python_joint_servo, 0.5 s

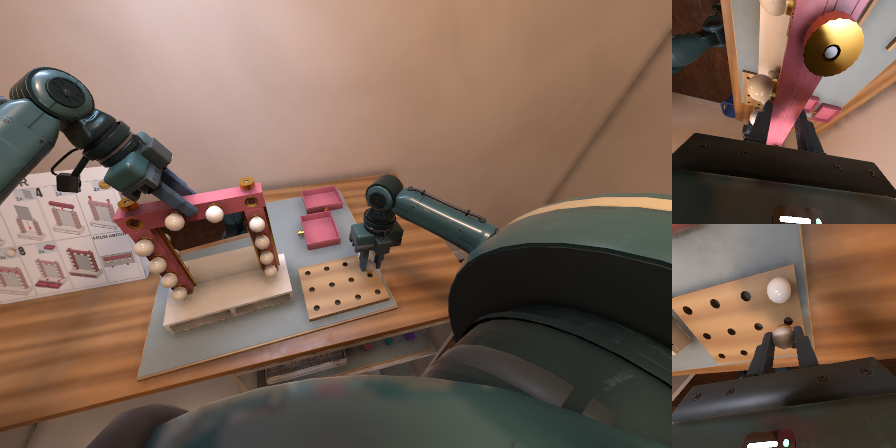R joints 10 51 -16 105 59 -97 -138, 377 -348 75, -5 10 -99, -33 -94 -8, 28. L joints 81 4 -62 52 88 -94 120, 556 -41 299, -12 -41 -90, 96 -29 1, 31. Torso joints 433. Base. Head -35 44. Camera 95 -47 605, 59 -41 -69, -57 -82 0
right.servo_j([0.177, 0.892, -0.276, 1.837, 1.028, -1.700, -2.412])
right.gripper.move(0.028)
left.servo_j([1.421, 0.061, -1.075, 0.915, 1.536, -1.632, 2.096])
left.gripper.move(0.031)
torso.move(0.433)
base.move(0.000, 0.000, 0.000)
head.move(-0.611, 0.769)

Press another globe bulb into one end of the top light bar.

right.servo_j([0.222, 0.781, -0.348, 2.217, 0.792, -1.660, -2.202])
right.gripper.move(0.000)
left.servo_j([1.399, 0.059, -1.085, 0.921, 1.527, -1.615, 2.097])
left.gripper.move(0.000)
torso.move(0.431)
